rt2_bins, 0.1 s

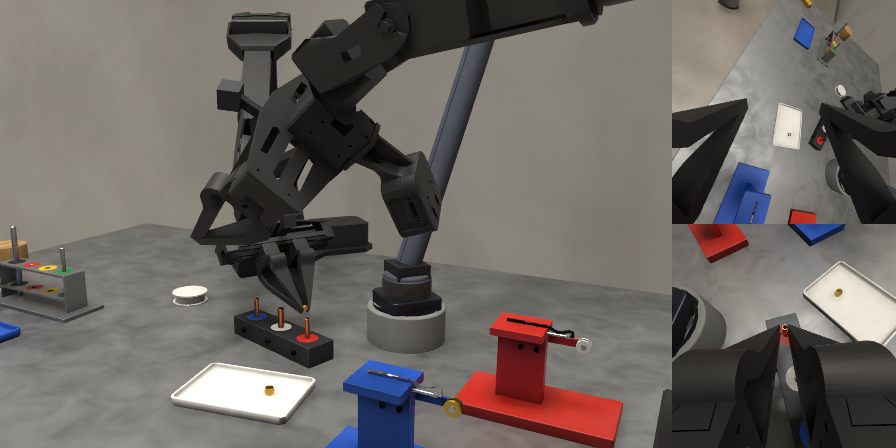R 139 -3 63, -14 69 -71, 98 20 0, 7. L 261 209 227, 45 -63 -63, -50 -76 41, 66. Camera 340 694 321, -33 -92 -21, -94 33 -1

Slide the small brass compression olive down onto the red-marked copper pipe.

0 128 128 127 128 128 128 255 128 128 128 128 128 128 0
